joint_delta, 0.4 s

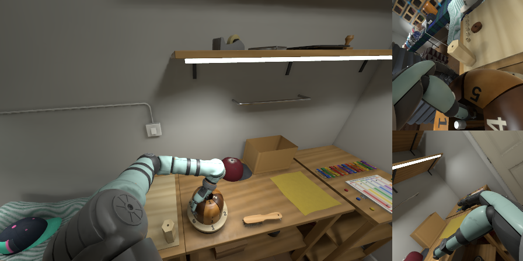R joints -33 25 9 127 120 -29 11, 320 -273 1075, 49 87 -2, 87 -49 6, 81, tips 13 -10 103, 18 89 104, 3 90 105. L joints 37 59 -53 94 136 -132 -94, 327 329 929, 4 -2 -100, 100 -2 4, 61, tips 13 -2 105, 18 -76 105, 3 -76 106. Torso joints 380. Base. Head 46 28. Camera 64 66 1539, 60 64 -48, 72 -69 -1

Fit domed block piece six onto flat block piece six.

Rt500500500i500500500 L538550484554564494534499t500500500i500500500m500500500 B500500500 E500500
